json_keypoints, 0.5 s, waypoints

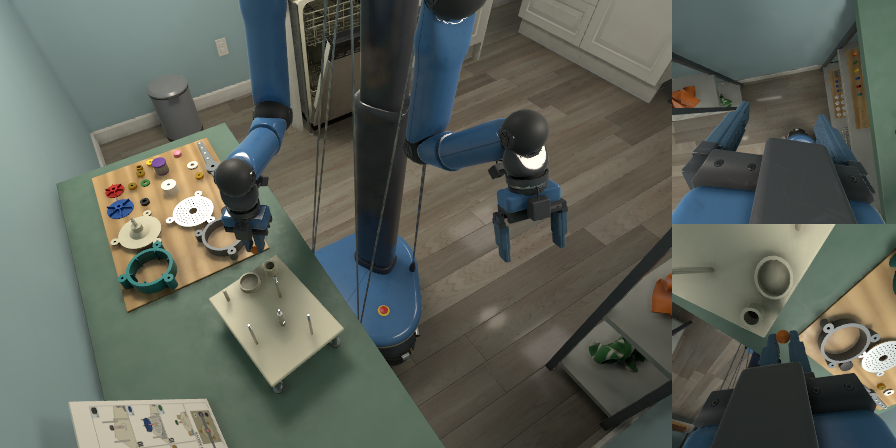R 445 -48 131, 0 -1 -100, 40 -92 1, 17. L 254 497 267, 24 40 -88, 66 -73 -15, 94. Base. Camera 838 447 930, -52 -35 -78, -52 86 -4
{"right": {"points": [444.8, -46.4, 251.4, 437.5, -30.6, 131.2, 452.3, -64.9, 131.6]}, "left": {"points": [224.9, 448.7, 372.9, 292.0, 454.9, 258.4, 216.4, 538.5, 275.3]}, "base": [0.0, 0.0, 0.000]}

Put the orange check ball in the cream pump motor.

{"right": {"points": [448.3, 0.7, 248.1, 443.6, 9.2, 128.1, 452.5, -8.7, 128.1]}, "left": {"points": [224.8, 448.7, 373.0, 292.0, 454.7, 258.5, 216.4, 538.4, 275.4]}, "base": [-0.1, -0.1, 0.000]}
